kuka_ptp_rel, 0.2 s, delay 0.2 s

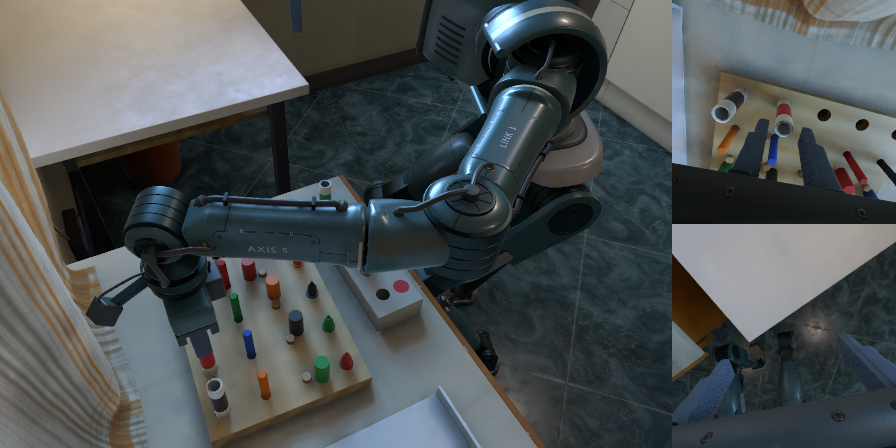R joints 109 51 -91 119 -72 96 -111, 372 -187 222, 0 0 -100, 0 -100 0, 110. L joints 90 61 -89 68 90 -91 28, 517 472 119, 0 0 -100, 36 -93 0, 32. Torso joints 247. Base. Camera 375 849 727, -6 -67 -74, -100 7 1

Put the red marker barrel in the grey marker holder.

L: PTP_REL {A1 -1.16, A2 -0.10, A3 -0.06, A4 -0.11, A5 -0.13, A6 1.21, A7 -0.02}
